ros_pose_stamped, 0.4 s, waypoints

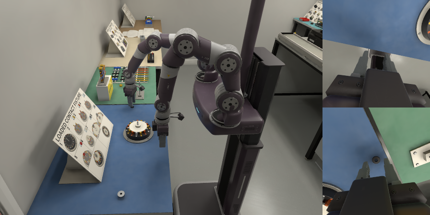R 503 -343 36, 0 0 -100, -32 -95 0, 39. L 327 139 122, 1 0 -100, 2 -100 0, 41. Base. Camera 374 963 877, -4 -83 -56, -100 5 0
right_pose: {position: {x: 0.5028, y: -0.3429, z: 0.0365}, orientation: {x: -0.987, y: 0.160, z: 0.002, w: 0.001}}
right_gripper: {position: 0.0393}
left_pose: {position: {x: 0.3270, y: 0.1390, z: 0.1216}, orientation: {x: 1.000, y: 0.010, z: 0.003, w: 0.001}}
left_gripper: {position: 0.0405}
base: {forward: 0.0000, left: 0.0000, turn_left: 0.000}

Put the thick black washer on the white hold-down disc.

right_pose: {position: {x: 0.5029, y: -0.3428, z: 0.0132}, orientation: {x: -0.986, y: 0.164, z: 0.003, w: 0.001}}
left_pose: {position: {x: 0.3273, y: 0.1388, z: 0.1215}, orientation: {x: 1.000, y: 0.011, z: 0.003, w: 0.001}}
